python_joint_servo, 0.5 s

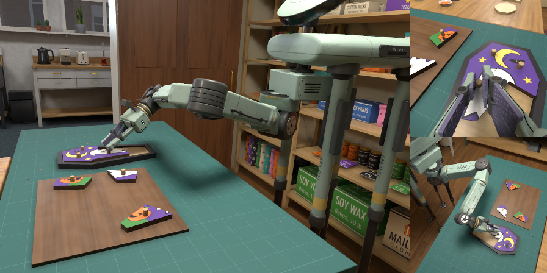R joints -37 109 92 117 125 103 -112, 789 -51 59, 68 47 -57, 57 -82 0, 11. Torso joints 583. Base. Camera 710 969 393, -22 -93 -29, -98 22 5
arm.servo_j([-0.644, 1.894, 1.608, 2.050, 2.181, 1.793, -1.960])
arm.gripper.move(0.011)
torso.move(0.583)
base.move(0.000, 0.000, 0.000)

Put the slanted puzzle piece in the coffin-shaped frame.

arm.servo_j([-0.645, 1.887, 1.620, 2.051, 2.191, 1.787, -1.964])
arm.gripper.move(0.000)
